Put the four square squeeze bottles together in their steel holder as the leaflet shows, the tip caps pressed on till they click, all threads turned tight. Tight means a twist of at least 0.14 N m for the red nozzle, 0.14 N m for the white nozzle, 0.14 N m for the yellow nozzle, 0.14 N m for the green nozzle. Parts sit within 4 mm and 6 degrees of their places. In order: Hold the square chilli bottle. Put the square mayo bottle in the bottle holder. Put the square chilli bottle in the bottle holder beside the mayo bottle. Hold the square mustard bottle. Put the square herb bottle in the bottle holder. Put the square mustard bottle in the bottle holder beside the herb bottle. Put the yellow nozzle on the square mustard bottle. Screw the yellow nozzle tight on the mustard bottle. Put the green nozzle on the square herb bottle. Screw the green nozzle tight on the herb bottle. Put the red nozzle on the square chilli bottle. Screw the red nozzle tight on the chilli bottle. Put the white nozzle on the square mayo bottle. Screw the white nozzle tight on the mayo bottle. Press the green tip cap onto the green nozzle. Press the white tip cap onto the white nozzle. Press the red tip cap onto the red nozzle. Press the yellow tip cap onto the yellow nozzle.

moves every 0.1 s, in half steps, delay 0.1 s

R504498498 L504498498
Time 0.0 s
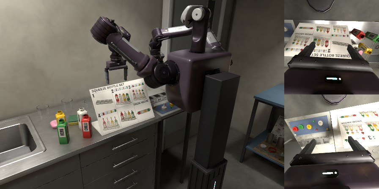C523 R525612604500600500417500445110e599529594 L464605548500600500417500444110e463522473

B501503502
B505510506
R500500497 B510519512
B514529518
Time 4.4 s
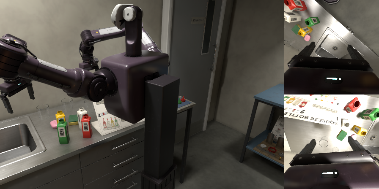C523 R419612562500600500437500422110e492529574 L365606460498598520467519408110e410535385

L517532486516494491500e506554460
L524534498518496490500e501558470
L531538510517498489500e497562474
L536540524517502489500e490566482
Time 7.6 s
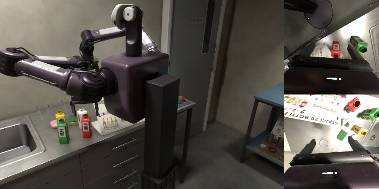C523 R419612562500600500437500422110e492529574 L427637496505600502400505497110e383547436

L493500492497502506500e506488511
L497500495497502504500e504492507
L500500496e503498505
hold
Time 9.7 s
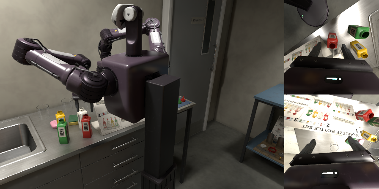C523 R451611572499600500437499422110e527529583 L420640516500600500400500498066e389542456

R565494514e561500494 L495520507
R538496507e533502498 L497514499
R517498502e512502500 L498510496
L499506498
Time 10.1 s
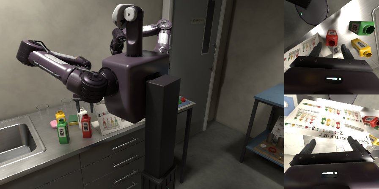C523 R463610575499600500437499422110e537530583 L419644519500600500400500498066e389544458

hold
hold
hold
hold
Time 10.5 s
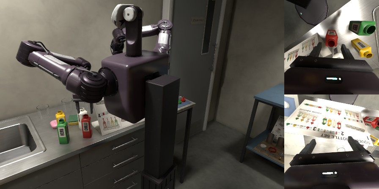C523 R464610576500600500437500422110e537530583 L419645519500600500400500498066e389544458

hold
R502498495 L500498496
R501496493 L497498495
hold
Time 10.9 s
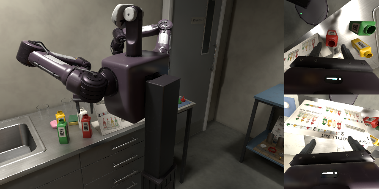C523 R464610575500600500437500422110e537530583 L419645519499600500400499498066e389544458

hold
hold
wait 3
L502522499
L504548498500498500500
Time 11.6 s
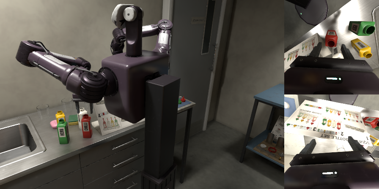C523 R464610575500600500437500422110e537529583 L419645519499600500400499498066e389545459

L504570498
L502578499
L501566497e501534522
L501542497e501520513
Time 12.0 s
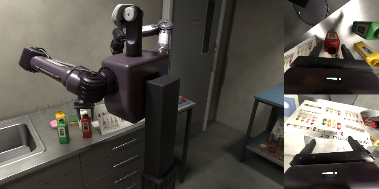C523 R464610575500600500437500422110e537529583 L419659519500600500400500497066e388553463

L500518496
hold
hold
L501498497
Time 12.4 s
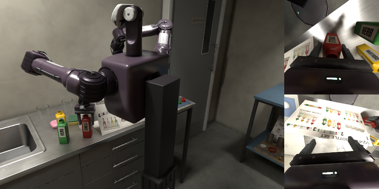C523 R464610575500600500437500422110e537529583 L419665519499600500400499497066e388556464

L501498497500500500472
hold
hold
hold
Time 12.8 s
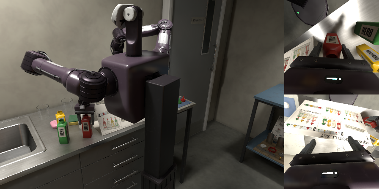C523 R464610575500600500437500422110e537529583 L419665519499600500400499497063e388556464

L501500497
hold
hold
hold
R493498492500484500460 L501478497
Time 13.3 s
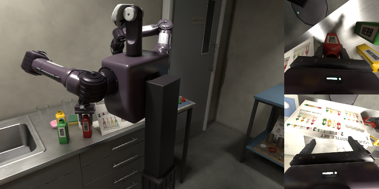C523 R464610575500600500437500422110e537529583 L419665519499600500400499497046e388556464

R484498488500462500460 L501454497
R472498479500434500460 L500418496
R461498471501410502500e457474487 L504394486e504440466
R455498468501398502500e451470481 L515396457e501440449
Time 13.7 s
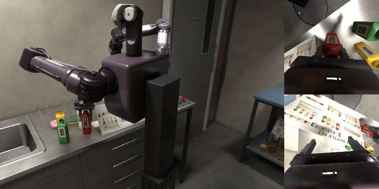C523 R460610573500600500462500407110e534528582 L419655519499600500400499497046e388550461

R455498468500396500466e448474481 L523418426e496456431
R457498467500394500500e448478481 L515454398e487478411
R455498468501394502500e450478480 L497484383e483498395
R453498469501394502500e448488485 L466498384e486512375
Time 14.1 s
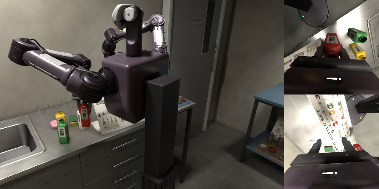C523 R451610567500600500540500408070e523522578 L423637505499600500400499497046e387540446

R452498472500394500500e446496489 L435500394e494524361
R454498471500394500500e449492482 L418502401e508534356
R457498471500394500500e451484472 L415502408e520542366
R459498470500394500500e452480467 L422500417e527544387
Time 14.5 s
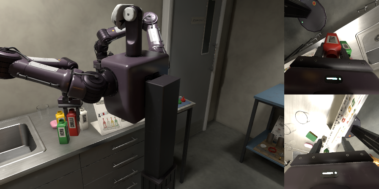C523 R440610561500600500594500466066e512519574 L410637481500600500400500497046e386545415

R457498471499394503500e455482463 L434498429
R458498473499394503500e456488465 L454498450
R460500477500394500500e453498473 L472500470
R460500477500394500500 L486500487
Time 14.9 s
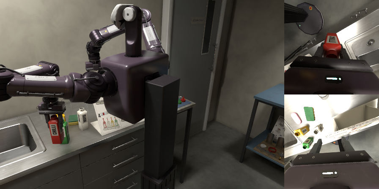C523 R429609554500600500590500545066e503515566 L396637466500600501400500497046e393555394

R456500474498394501500
R458498473499392503500 L503498501
R459498472501394502500
R459498470501394502500e457500460
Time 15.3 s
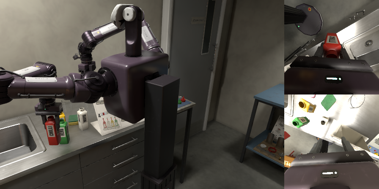C523 R419610548501600500529500596066e494513558 L393637465500600500400500497046e393556393

R459506472500396500500
R462538477498406501500e451522477
R470570482498422501500e445540496
R484590491498452501500e448554517
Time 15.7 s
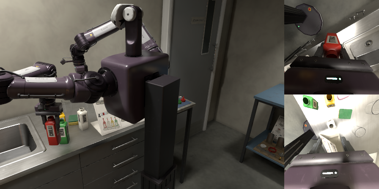C523 R410613542501600500454500589066e484515550 L394637464500600500400500497046e393556393

R496596497501482502500e455558527
R504586500501496502500e464560529
R506570499e471552523
R504552500e478538514
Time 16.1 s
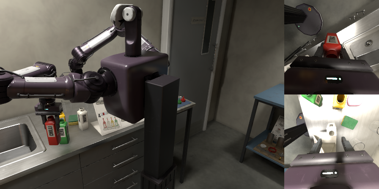C523 R407633541501600500435500576066e475526555 L393637465500600500400500497046e393556393

R504538498e482534512
R502526499e486530512
R504518503e491524509
R503510501
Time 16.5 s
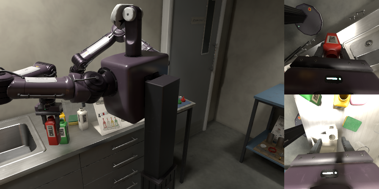C523 R407643540500600500435500576066e471534558 L394637464500600500400500497046e393556393

R504504500
hold
hold
hold
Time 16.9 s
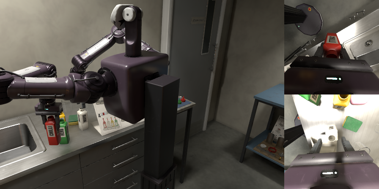C523 R407644541500600500435500576066e471535559 L394637464500600500400500497046e393556393

hold
L503498501
hold
R504500503 L504498503
R506500503 L505498504
hold
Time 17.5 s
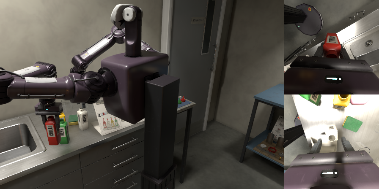C523 R407644541500600500435500576066e471535559 L393637465500600500400500497046e393556393

hold
L504498500
hold
hold
hold
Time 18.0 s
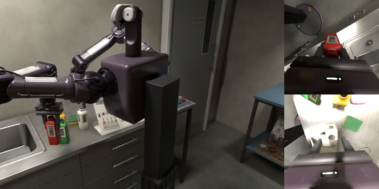C523 R407644541500600500435500576066e471535559 L394637465500600500400500497046e393555393

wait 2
R503512501
R503528501500498500500
R504548500500496500500e483542511
R503562501500496500500e483556519
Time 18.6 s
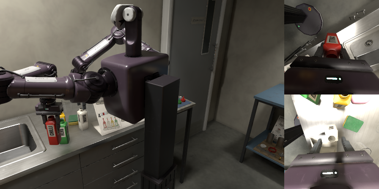C523 R407648541501600500435500576066e470537559 L394637465500600500400500497046e393555393

R504564503e482562517
R503558501501498502500e485554510
R504542500
R504524500
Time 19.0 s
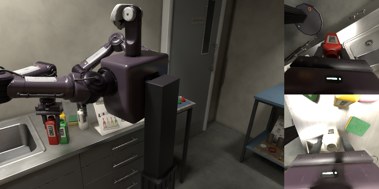C523 R407661541501600500433500574066e467549563 L394637465500600500400500497046e393555393

R504510500
hold
hold
hold
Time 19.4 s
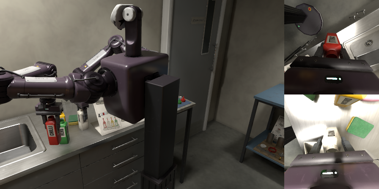C523 R408665541500600500433500574066e466551563 L394637465500600500400500497046e393555393

R503498501500500500472
hold
hold
hold
hold
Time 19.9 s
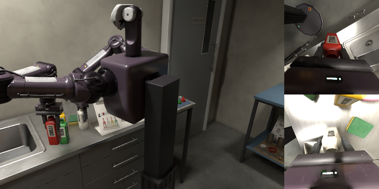C523 R408665541500600500433500574065e466551563 L394637465500600500400500497046e393555393

R503498501
hold
hold
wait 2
R499480498 L513490511500506500500
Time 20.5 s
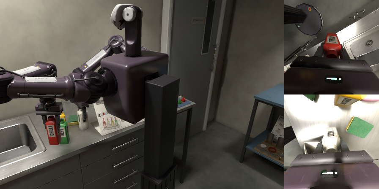C523 R407665541500600500433500574046e466551563 L394637465500600500400500497046e393555393

R494458497 L523482526500516500500
R486426496498504501500 L537472541500528500500
R478402498498510501500 L549462555500536500500e485448563
R469398519500528500500 L554458561500540500500e492430573
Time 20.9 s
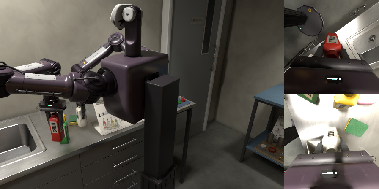C523 R405656540500600500434500575046e467547562 L398634470500600500400500509046e391551399

R461410542499548498500 L554458561500540500500e499432573
R462442564499568498500 L553460562502540499500e504446573
R476476580500584500500 L551460563501540497500e505456571
R511494585501590502500 L548462558501538497500e509462566
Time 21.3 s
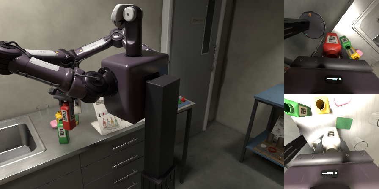C523 R397637549500600499463501593046e468541560 L409625484499600500408499539046e390536415

R546498580501586502500 L545466553500534500500
R568500565500572500500 L536474537500524500500
R572498547500556500500 L526482522502514499500
R554498527502538499500 L513492507502508499500
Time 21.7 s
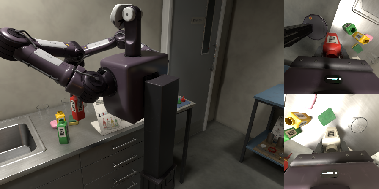C523 R403637566500600499526501597046e476545572 L418618495500600499420500560046e392529428

R530498513502522499500 L502498499
R511500503500510500500
R503500501
hold
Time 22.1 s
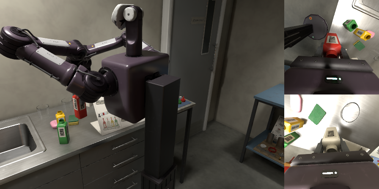C523 R411637570499600500545500590046e483545578 L419617496500600500423500563046e393529429

R504498500
R506498499500500500500
hold
L504498498
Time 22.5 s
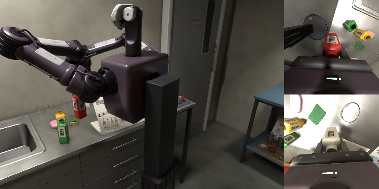C523 R411637570500600500545500590046e483545578 L419617496500600500422500563046e393529428

hold
hold
hold
R504498498 L504498498 B500499500
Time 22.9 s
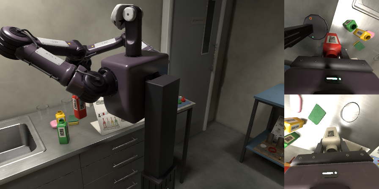C523 R411637570500600500545500589046e483545578 L419617496500600500422500563046e393529428

B499493495
B497481485
B495467475
B493457467
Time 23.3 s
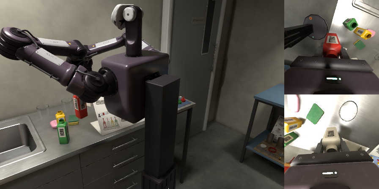C523 R415637573500600500546499589046e488545581 L421618499501600501424500565046e395529433

B492450462
B491446459
B491447460
B492453464
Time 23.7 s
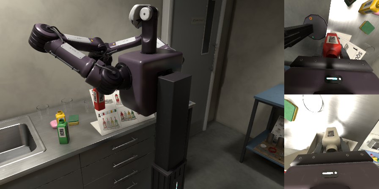C523 R446637599499600499556501583046e518545596 L444617524500600500432500573046e408528460

B494462471
B496474479
B498487489
B500493494
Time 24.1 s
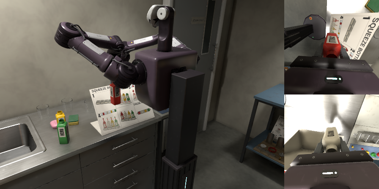C523 R472637615499600500563501577046e542545605 L463617540500600500438500579046e421529479

B501487491
B502474482
B503462473
B504453466
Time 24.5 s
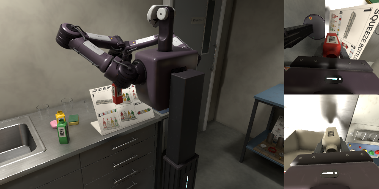C523 R477637619501600501566499575046e551545609 L465618545502600501441500581046e425529488

B504447463
B504446462
B504450464
B503457469
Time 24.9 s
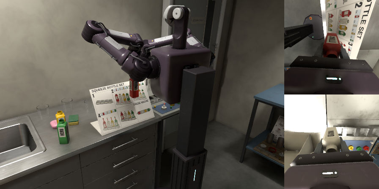C523 R513637642499600499574501567046e581545622 L493617570500600499450501587046e443528516

B502466476
B501478484
B501491493
hold
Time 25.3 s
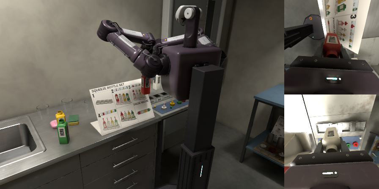C523 R535637653499600500579501562046e602545628 L510617583500600500457500590046e456529532

hold
hold
hold
hold
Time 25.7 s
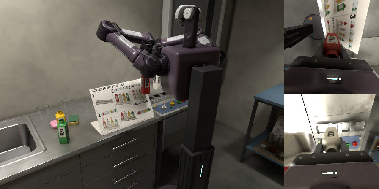C523 R533637653500600500579500562046e602545629 L508617582501600500457500590046e456529533

hold
hold
hold
hold
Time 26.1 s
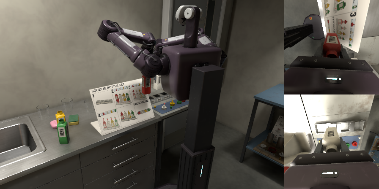C523 R535637653499600500579501561046e603545629 L510617583500600500457500590046e456529533

hold
hold
hold
hold
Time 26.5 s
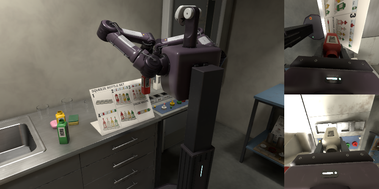C523 R534637653500600500579500561046e603545629 L509617583501600500457500590046e456529533

hold
hold
R503514500
R504532501
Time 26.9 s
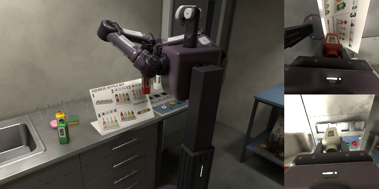C523 R535637653500600500579500561046e603545629 L509617583500600500457500590046e456529533

R506552502
R508560503500502500500
R506556502
R504546501501500498500
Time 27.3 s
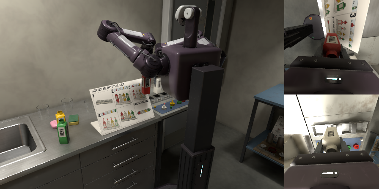C523 R535647654500600500579500561046e602551630 L509617583500600500457500590046e456529533

R503540500
R502534497500500500500
R502532497
R501532498
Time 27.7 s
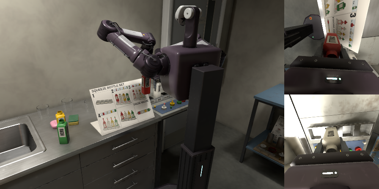C523 R536657654501600500579500561046e600556631 L509617583500600500457500590046e456529533

R502528497
R504520498
R503512500
hold
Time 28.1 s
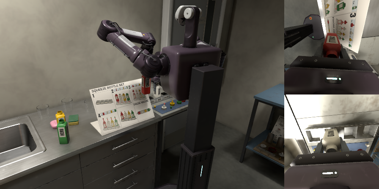C523 R536663654501600500579500561046e599560632 L509617583500600500457500590046e456529533

hold
hold
R502500497500500500518
hold
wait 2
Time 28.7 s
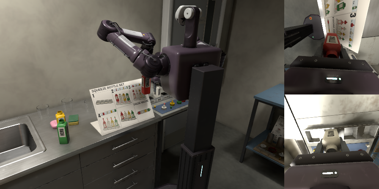C523 R536664654501600500579499561046e598560632 L509617583500600500457500590046e456529533

hold
R501498498
hold
hold
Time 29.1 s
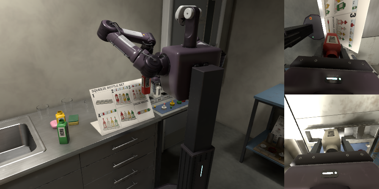C523 R536664654501600500579500561064e598560632 L509617583500600500457500590046e456529533

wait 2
R501478498 L517492507500510500500
R504454498 L534486522500522500500
R516424499 L559478542500540500500
R534402500e536442494 L575472561500556500500
